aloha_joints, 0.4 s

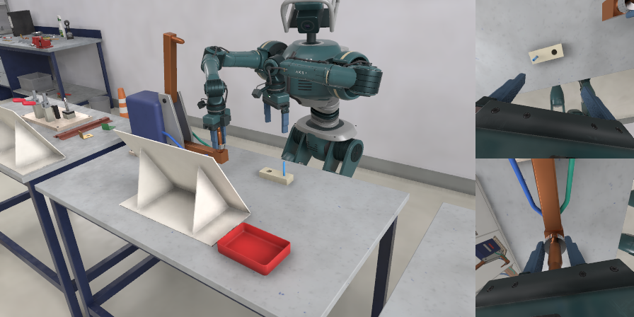R joints 103 5 -107 68 -73 81 -50, 524 5 127, 0 -1 -100, -94 -33 0, 39. L joints 107 46 -91 119 106 -93 60, 374 155 199, -1 -1 -100, -23 -97 1, 110. Torso joints 389. Base. Camera 1266 1132 710, -53 -73 -44, -79 61 -6
[1.867, 0.802, -1.594, 2.072, 1.852, -1.630, 1.047, 1.00, 1.790, 0.092, -1.862, 1.180, -1.267, 1.416, -0.874, 0.36, 0.389, 0.000, 0.000, 0.000]

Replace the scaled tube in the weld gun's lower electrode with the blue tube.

[1.867, 0.803, -1.594, 2.072, 1.852, -1.630, 1.046, 1.00, 1.744, 0.100, -1.785, 1.177, -1.334, 1.458, -1.757, 0.27, 0.389, 0.000, 0.000, 0.000]
